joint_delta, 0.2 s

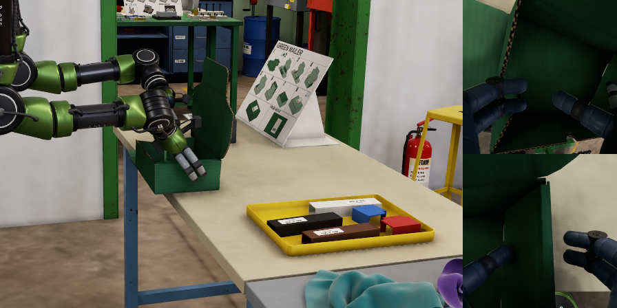R joints -9 -12 102 46 -60 72, 501 -90 841, 56 7 -82, 3 -100 -6, 55, tips 0 -39 132, 12 33 132, -12 33 132. L joints 3 -1 97 59 -85 97, 485 100 868, 10 -33 -94, 15 -93 34, 27, tips 0 22 129, 12 -22 131, -12 -21 130. Torso joints 688. Base. Camera -15 -1802 1384, 32 91 -26, 94 -33 3

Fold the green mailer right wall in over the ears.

R466496487461563517497t500504500i500499500m500501500 L506497480513504480511t500500500i500498501m500480506 T499 B500500500
